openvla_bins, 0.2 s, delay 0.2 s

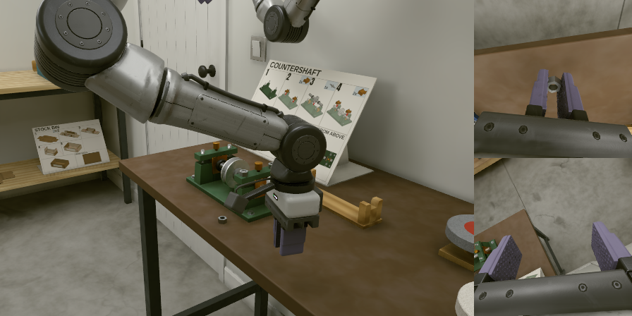R -109 -517 1357, -75 67 1, -27 -33 91, 94. L 85 139 696, -2 94 34, -29 -33 90, 16. Base. Camera 437, 2 -94 -34

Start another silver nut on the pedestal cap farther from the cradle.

128 128 128 128 128 128 255 117 111 149 128 74 108 1 128 128 128
